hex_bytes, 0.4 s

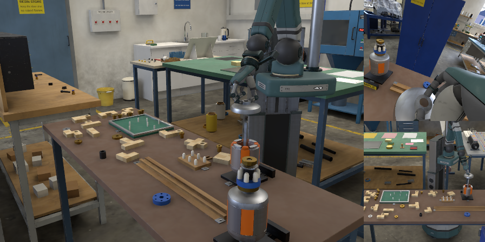R 211 290 1123, 17 93 -33, -89 0 -45, 14, tips 17 26 107, 17 66 108, 6 45 63. Base. Camera 569, -1 29 96, 100 2 0

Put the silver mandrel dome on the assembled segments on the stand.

7E77FE85F8047F27E7FFF800800800800800800800800800800800800
